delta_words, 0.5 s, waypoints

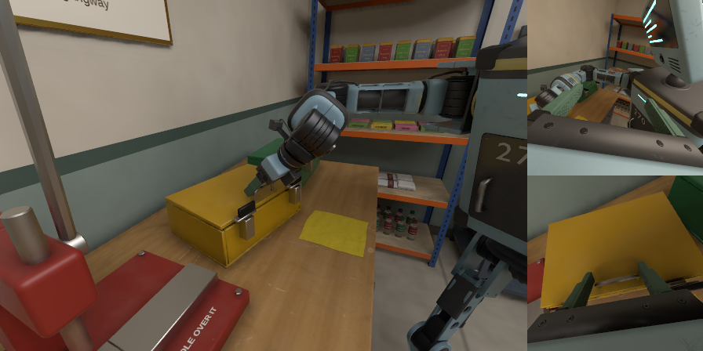R -11 250 543, -52 72 45, 65 -1 76, 78. L 337 -84 241, 8 7 99, 100 5 -8, 110. Camera 390, -1 38 92, 100 2 0

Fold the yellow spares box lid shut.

R left 1 down 1 near 2 open 18 L right 0
